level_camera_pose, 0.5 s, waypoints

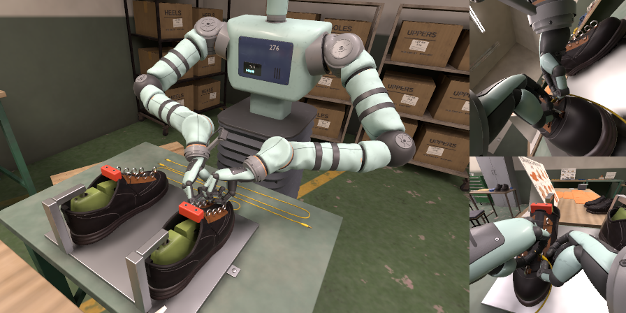R -37 417 489, 56 72 -41, -64 6 -77, 3, tips 15 27 90, 15 50 91, 5 36 61. L -29 405 473, -42 81 -40, 80 54 26, 0, tips 15 -31 90, 16 -43 92, 6 -37 56. Base. Camera 491, 3 50 86, 100 -6 0
R491604372556572459436506423003t500500500i500500500m500500500 L493601368458581460580554526000t500500500i500500500m500500500 B500500500

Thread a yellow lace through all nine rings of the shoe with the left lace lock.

R490600373552573454437497423005t500499500i499502501m500500501 L496599366461580455576556534000t500497499i500502499
